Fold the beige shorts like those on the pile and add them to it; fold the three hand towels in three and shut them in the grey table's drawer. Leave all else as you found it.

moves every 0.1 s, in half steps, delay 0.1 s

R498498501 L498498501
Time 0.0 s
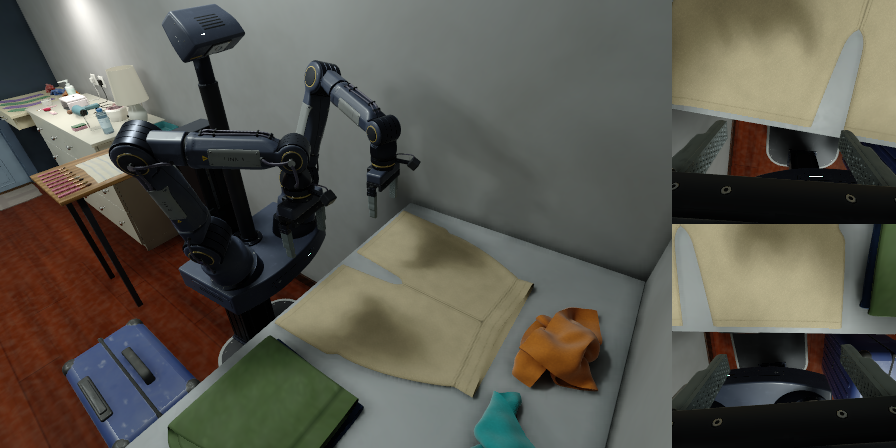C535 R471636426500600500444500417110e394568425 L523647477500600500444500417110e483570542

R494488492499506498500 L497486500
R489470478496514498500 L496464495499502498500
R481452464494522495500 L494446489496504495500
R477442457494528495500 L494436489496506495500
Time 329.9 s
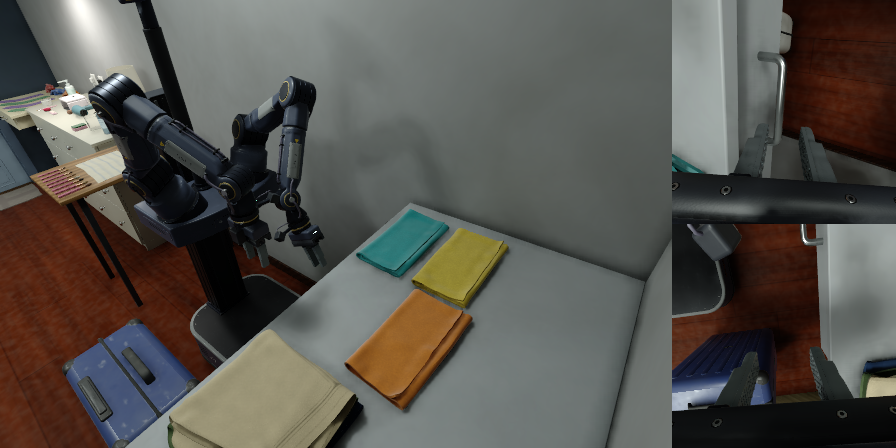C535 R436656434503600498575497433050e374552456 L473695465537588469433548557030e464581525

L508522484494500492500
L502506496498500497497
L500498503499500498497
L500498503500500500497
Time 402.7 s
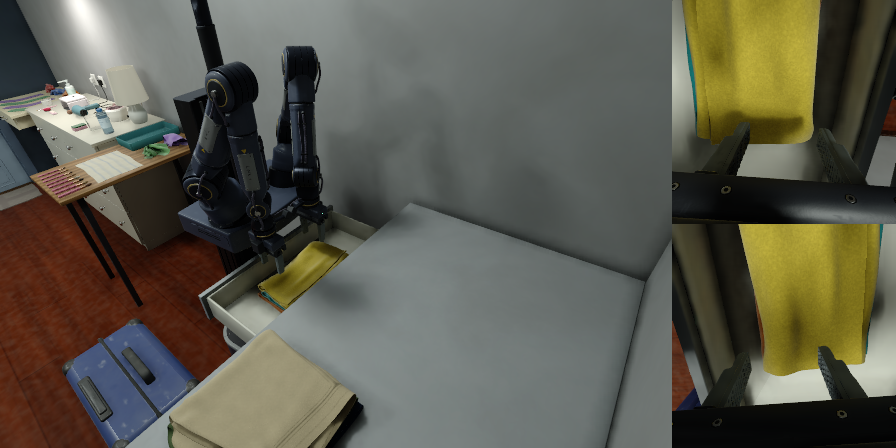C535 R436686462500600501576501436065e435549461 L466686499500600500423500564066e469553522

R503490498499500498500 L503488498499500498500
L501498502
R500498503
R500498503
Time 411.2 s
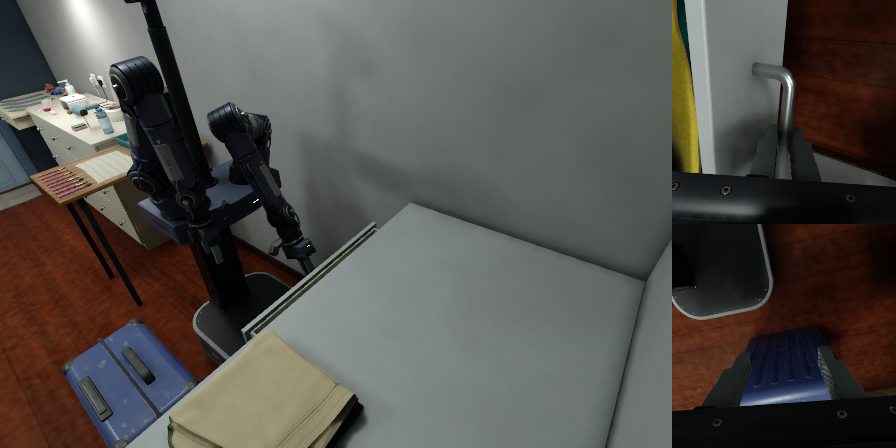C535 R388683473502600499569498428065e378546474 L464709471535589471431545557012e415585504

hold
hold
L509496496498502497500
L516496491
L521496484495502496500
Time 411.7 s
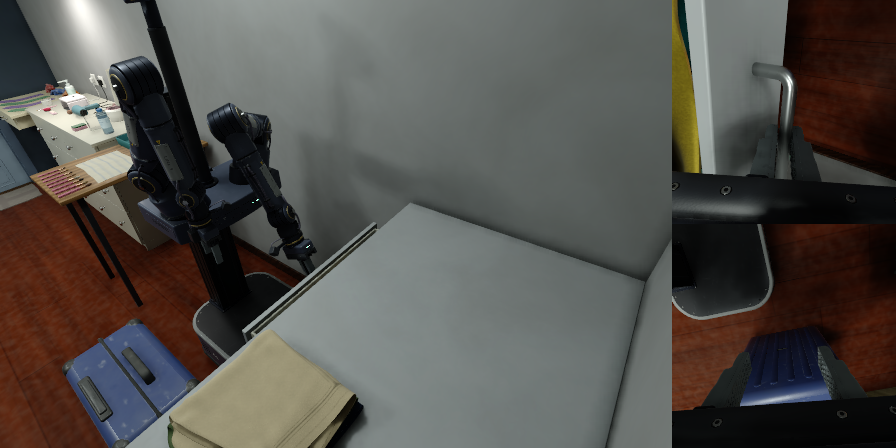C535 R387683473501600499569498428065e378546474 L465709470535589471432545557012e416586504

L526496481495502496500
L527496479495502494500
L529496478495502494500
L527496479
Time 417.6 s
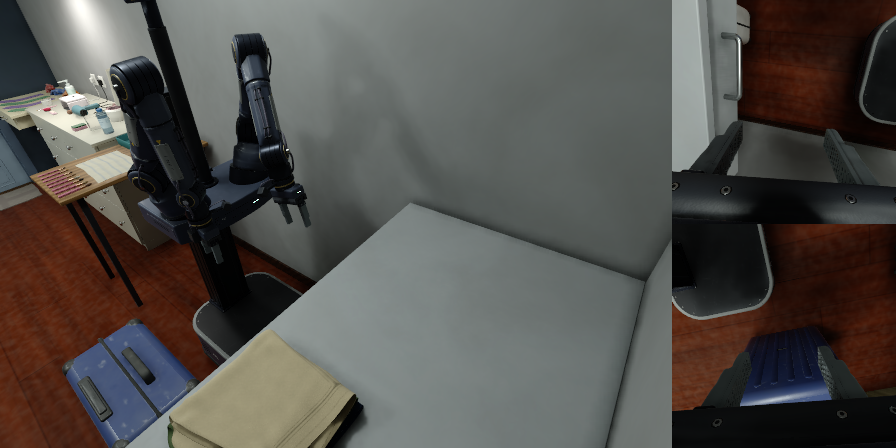C535 R388683473501600499569498428065e378546474 L457667488520597484426526562080e432547542

hold
hold
hold
hold
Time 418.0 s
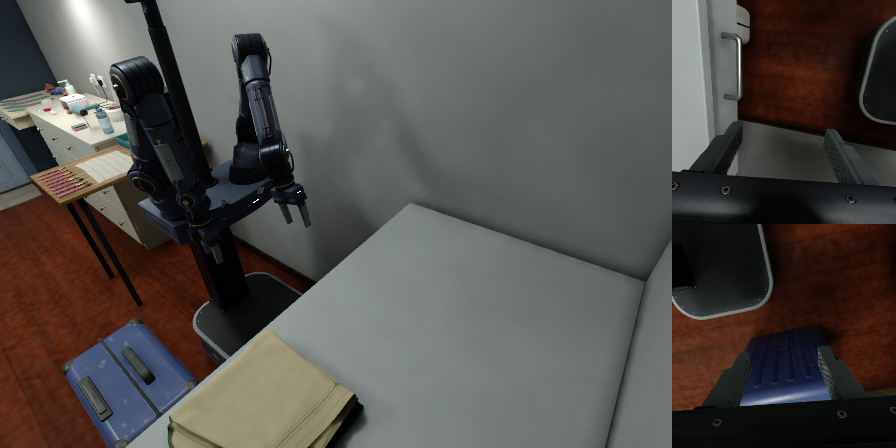C535 R388683473501600499569498428065e378546474 L457667488520597484426526562080e432547542

done
